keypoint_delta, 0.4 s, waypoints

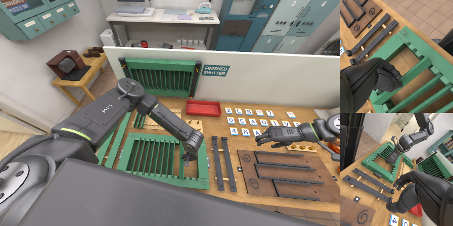R 397 457 162, 0 100 0, -97 0 26, 40, tips 13 13 104, 20 66 105, 5 66 105, -8 34 56, -18 33 50. L 71 619 148, -55 84 2, -83 -55 8, 2, tips 13 -32 105, 20 -48 106, 5 -47 105, -9 -36 47, -18 -35 43. Base. Camera 689, 0 82 57, 100 0 0

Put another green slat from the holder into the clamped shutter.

R500500500504500499495500501t500500500i500500500m500500500r500500500l500500500 L500508501502500503494496503t501487495i499505498m499506497r500500500l500500500 B500500500
